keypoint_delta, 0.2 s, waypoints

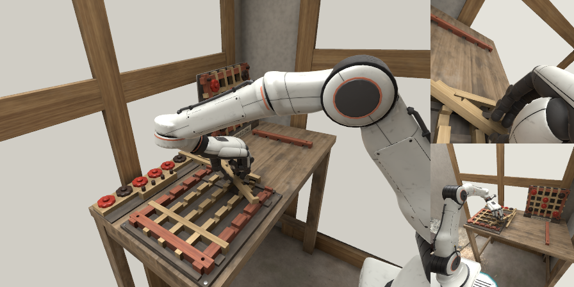R 39 456 685, 22 97 12, 87 -25 43, 19, tips 21 46 177, 33 86 178, 9 87 177, -14 58 86, -31 57 78. Base. Camera 524, -2 44 90, 100 6 0

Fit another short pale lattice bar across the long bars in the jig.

R501502500487503493511496505t500493500i500508500m500510501r500499503l501499503 B500500500
